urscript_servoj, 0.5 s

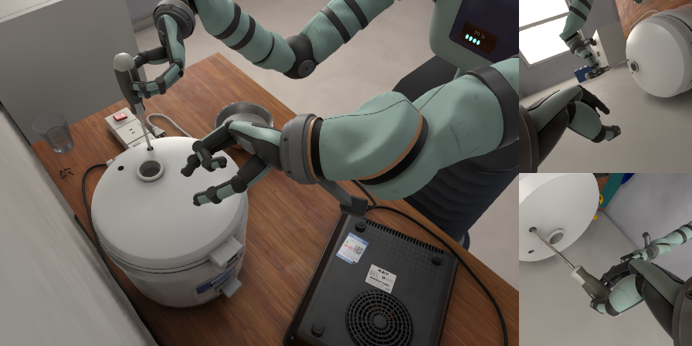R joints 54 18 28 87 85 -88 -102, 682 -275 392, 100 4 -8, -4 100 -4, 23, tips 13 20 104, 20 56 105, 4 56 105. L joints 127 24 -138 47 37 37 18, 723 -46 427, 85 -25 -47, 28 96 0, 15, tips 13 -20 104, 13 -59 105, 5 -37 62. Torso joints 242. Camera 834 185 778, -39 -45 -80, -76 65 1
servoj([0.9477, 0.3198, 0.4873, 1.5245, 1.4841, -1.5329, -1.7795]) # right
rq_move(181) # right
set_thumb([0.013, 0.020, 0.104]) # right
set_index([0.020, 0.056, 0.105]) # right
set_middle([0.004, 0.056, 0.105]) # right
servoj([2.2184, 0.4128, -2.3999, 0.8242, 0.6436, 0.6495, 0.3165]) # left
rq_move(206) # left
set_thumb([0.013, -0.020, 0.104]) # left
set_index([0.013, -0.059, 0.105]) # left
set_middle([0.005, -0.037, 0.062]) # left
set_torso([0.242])

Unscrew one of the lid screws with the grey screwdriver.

servoj([1.2093, 0.0064, 0.9882, 1.5344, 1.2768, -1.9686, -1.8789]) # right
rq_move(228) # right
set_thumb([0.017, 0.036, 0.100]) # right
set_index([0.019, 0.049, 0.103]) # right
set_middle([0.004, 0.048, 0.101]) # right
servoj([2.2145, 0.4110, -2.3992, 0.8214, 0.6438, 0.6497, 0.3150]) # left
rq_move(207) # left
set_index([0.012, -0.059, 0.105]) # left
set_middle([0.005, -0.037, 0.063]) # left
set_torso([0.243])
